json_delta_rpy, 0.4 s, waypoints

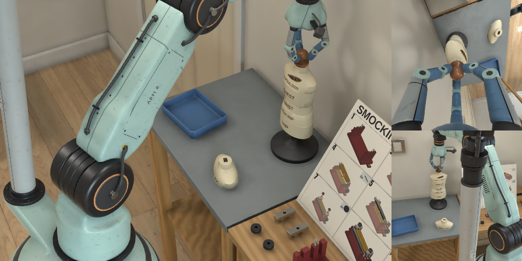R 589 50 308, 0 0 -100, -54 84 0, 23, tips 0 -19 146, 17 10 146, -18 10 146. Base. Camera -376 -808 1206, 44 60 -67, 78 -62 -4

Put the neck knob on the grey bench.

{"arm": {"position": {"x": 0.5, "y": 0.1, "z": 3.2}, "rotation": {"roll": -0.4, "pitch": 0.1, "yaw": 45.8}, "grip": 0.06, "thumb": {"thumb_x": 0.0, "thumb_y": 9.6, "thumb_z": -4.1}, "index": {"index_x": -12.8, "index_y": -6.9, "index_z": -6.8}, "middle": {"middle_x": 14.9, "middle_y": -6.2, "middle_z": -7.0}}}
